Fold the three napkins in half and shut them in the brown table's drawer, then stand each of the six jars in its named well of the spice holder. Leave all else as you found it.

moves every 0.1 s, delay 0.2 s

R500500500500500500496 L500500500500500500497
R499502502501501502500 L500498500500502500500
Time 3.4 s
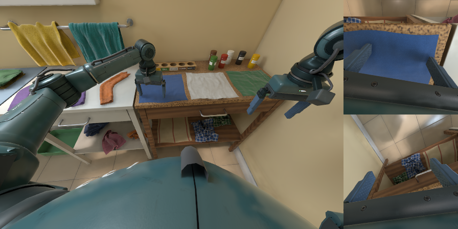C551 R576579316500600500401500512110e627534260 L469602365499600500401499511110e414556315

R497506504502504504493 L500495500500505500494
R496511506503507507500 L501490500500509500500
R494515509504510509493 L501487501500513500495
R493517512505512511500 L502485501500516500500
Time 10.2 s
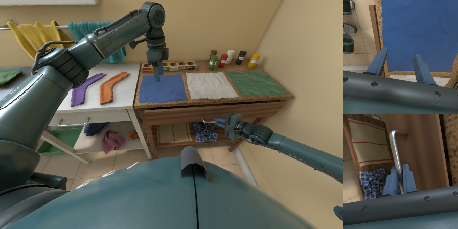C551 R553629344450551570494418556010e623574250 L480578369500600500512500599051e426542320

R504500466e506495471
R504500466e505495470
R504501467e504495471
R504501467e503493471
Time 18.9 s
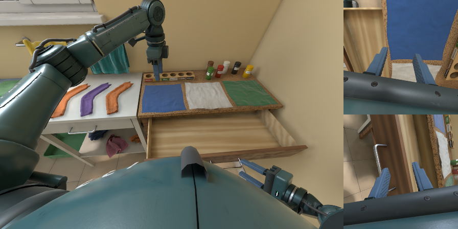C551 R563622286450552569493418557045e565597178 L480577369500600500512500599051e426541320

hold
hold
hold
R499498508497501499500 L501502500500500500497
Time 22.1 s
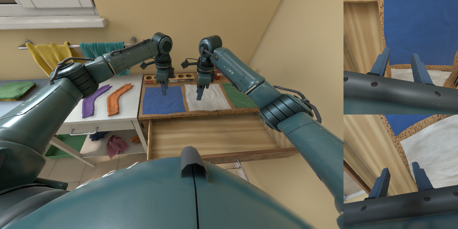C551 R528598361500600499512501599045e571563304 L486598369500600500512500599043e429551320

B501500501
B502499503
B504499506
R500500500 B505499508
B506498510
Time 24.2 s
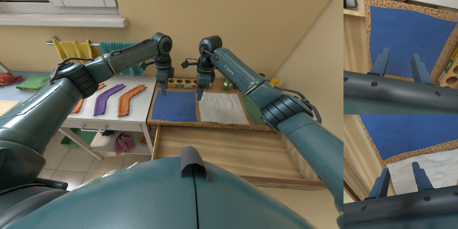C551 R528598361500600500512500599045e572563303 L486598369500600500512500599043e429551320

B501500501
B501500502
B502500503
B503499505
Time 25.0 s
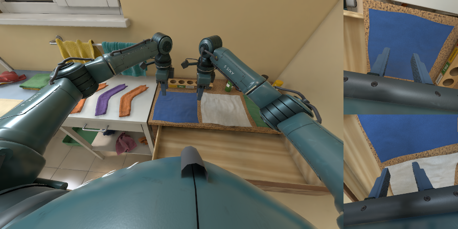C551 R528598361500600500512500599045e572563303 L485598369500600500512500599043e429551320

B505498507
B505499508
B505499508
B505499508
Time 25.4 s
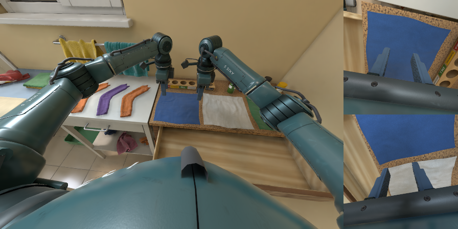C551 R528598361500600500512500599045e571563303 L485598369500600500512500599043e429551320

B505498507
B504499506
B503499506
B503499505
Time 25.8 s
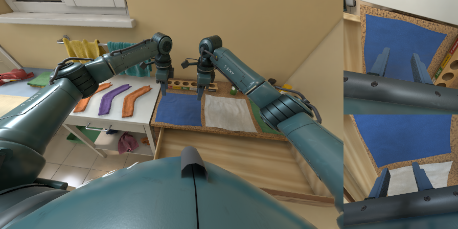C551 R528598361500600500512500599045e572563303 L486598369500600500512500599043e429551320

B503499504
hold
hold
hold
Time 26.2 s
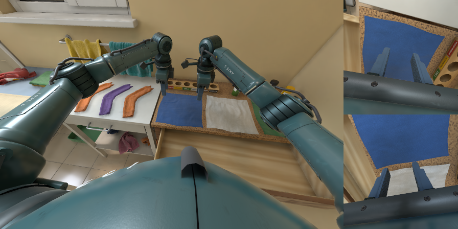C551 R528598361500600500512500599045e571563303 L485598369500600500512500599043e429551320

R500506503e501498500 L500506501
R501513506e501496501 L500513503
R502521509e499500500 L500522504
R503526510 L500527505
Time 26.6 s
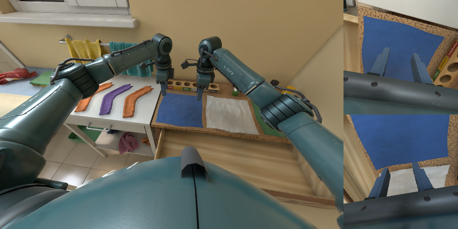C551 R528600362500600500512501599045e572562304 L485600369500600500512500599043e429551320

R502530509 L500530504
R501530507 L500530503
R501530504 L500530502
R501529502 L500529501
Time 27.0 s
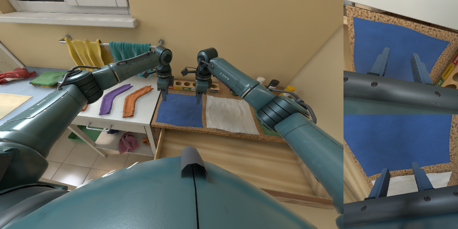C551 R528611365500600499511501599045e570564304 L485611371500600500512500599043e430556320

R500527501 L500527500
R500523501501501500500 L500523500
R500518500 L500517500
R500513500 L500512500
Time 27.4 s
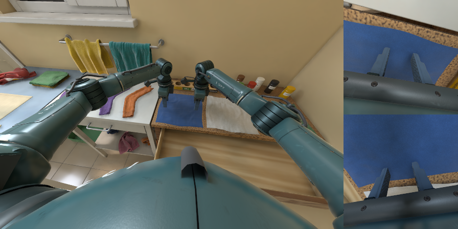C551 R529623366500600499511501599045e568568303 L485623371500600500512500599043e432562318

R500506500 L500506500
L500502500
R500500500500500500497
R500500500500500500496
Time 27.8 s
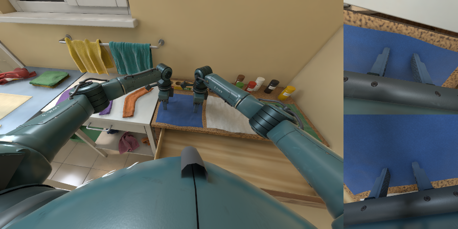C551 R529627366500600500512500599045e567570302 L485627371500600500512500599043e433564318

hold
R500500500500500500503
hold
hold
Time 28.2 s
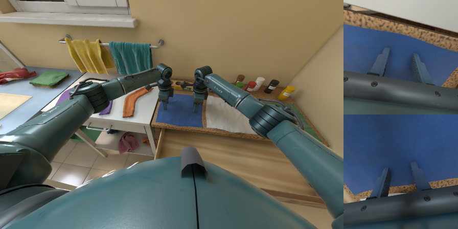C551 R529627366500600500512500599042e567570302 L485627371500600500512500599043e433564318

R500502500 L500502500
R500503500 L500503500
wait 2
R500503500499500500496 L501503500500500500497
hold
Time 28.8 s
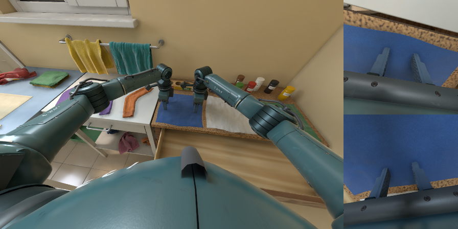C551 R529628367500600501512499599044e567570302 L485627371500600500512500599043e433564318

R500503499499500500497 L500503501500500500497
R500503499
R500503499499500500496 L500503501500500500496
hold
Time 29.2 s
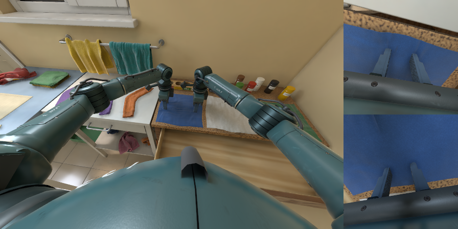C551 R529628367500600501512499599038e567570302 L485627371500600500512500599038e433564318

L500503500
hold
R500503499499500500494 L500503500500500499494
hold
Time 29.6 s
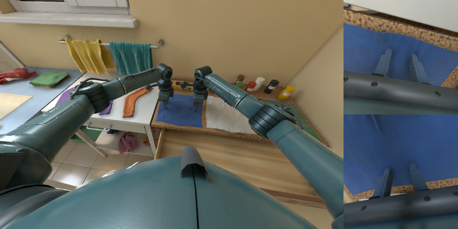C551 R529628367500600501512499599034e567570302 L485627371500600500512500599034e433564318

L500503500500500500500
hold
R500503498499500500494 L500503500500500500494
hold
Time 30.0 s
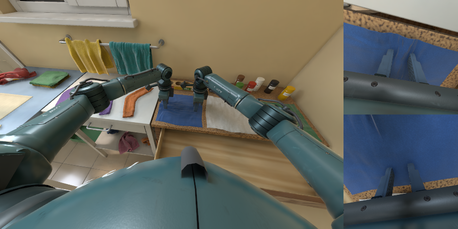C551 R529628367500600501512499599029e567570302 L485627371500600500512500599029e433564318

hold
hold
R500503499499500500494 L500503500500500500494
hold
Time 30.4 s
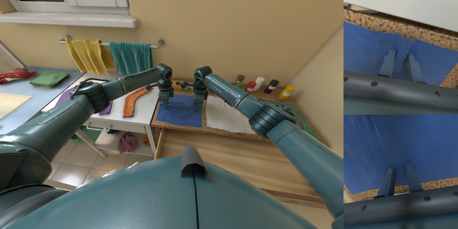C551 R529628367500600501512499599023e567570302 L486627371500600500512500599023e433564318

hold
hold
R499503499499500501494 L500503501500500500494
hold
L499503500500500500497
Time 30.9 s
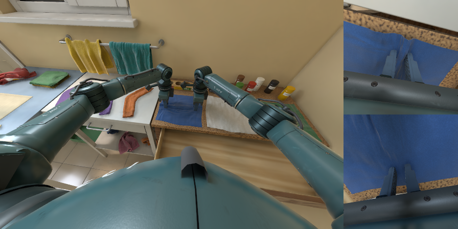C551 R529628367500600501512499599013e567570302 L486627371500600500512500599014e433564318

hold
R500503499499499500496 L499503500500500500497
hold
L499503500500500500505
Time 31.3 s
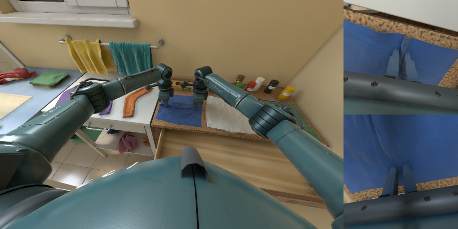C551 R529628367500600501512500599008e567570302 L486627371500600500512500599005e433564318

hold
R500503498499500500495 L499503500500499500495
hold
hold
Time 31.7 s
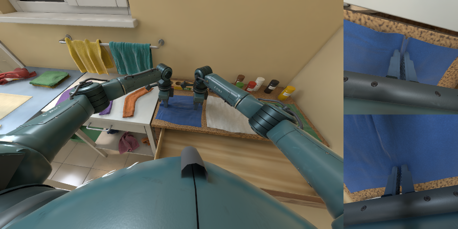C551 R529628367500600500512500599002e567570302 L486627371500600500512500599005e433564318

hold
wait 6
R499497499
R499491499
R500491500500500500500
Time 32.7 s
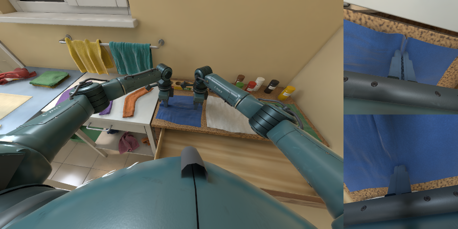C551 R529628367500600500512500599000e567570302 L486627371500600500512500599002e433564318

hold
hold
hold
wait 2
R499500501
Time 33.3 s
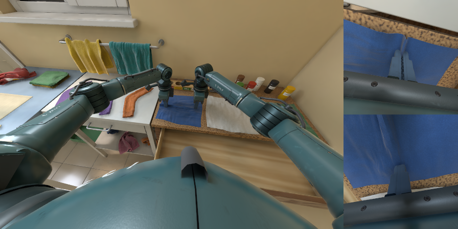C551 R529625366500600500512500599000e568569302 L485627371500600500511500599002e433564318

hold
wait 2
R500501499500500500513
R500500498500500500526
R499500498
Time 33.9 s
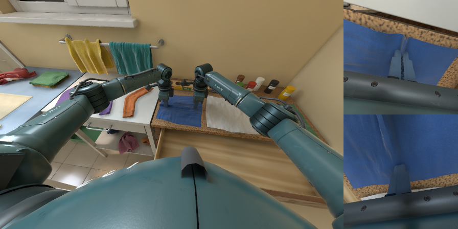C551 R528625366500600500512500599000e567569302 L485627371500600500511500599002e433564318

R499500498501500500530
R499500497
R499500497500500500525
hold
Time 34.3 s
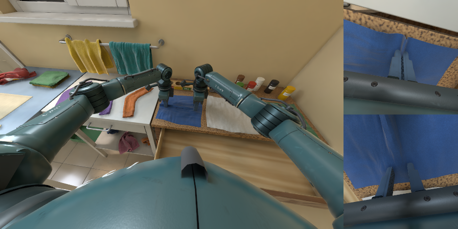C551 R528625365500600501512499599032e568569302 L486627371500600500511500599002e433564318

R499501498
hold
hold
R500500500
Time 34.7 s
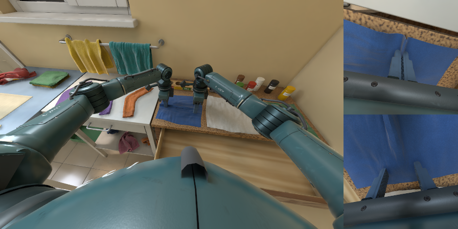C551 R528625364500600501512499599052e569570302 L485627371500600500511500599002e433564318

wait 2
R500503500
R500505500
R500506500
R500506501
R500506500
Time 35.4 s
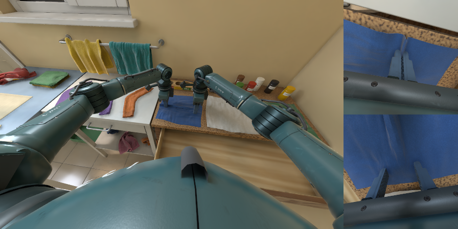C551 R528626364500600500512500599052e569570301 L485627371500600500511500599002e433564318

R500506500
hold
hold
R500503500500500500495
